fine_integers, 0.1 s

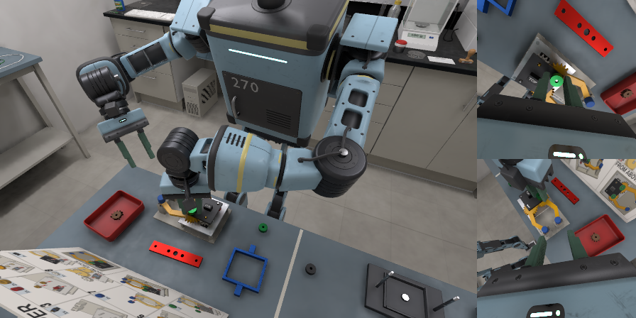R 458 -176 157, 21 57 -79, 94 -34 0, 42. L 479 -8 71, 0 0 -100, 52 -85 0, 28. Base. Camera 750 276 618, -63 -34 -70, -48 88 1
45783,-17563,15697,-21881,-15312,-7448,4220,47917,-807,7138,30238,8486,45,2803,0,0,0

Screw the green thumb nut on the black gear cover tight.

45780,-17562,15700,-21881,-15312,-7448,4220,47933,-828,7094,27328,15492,39,2803,-16,22,-1
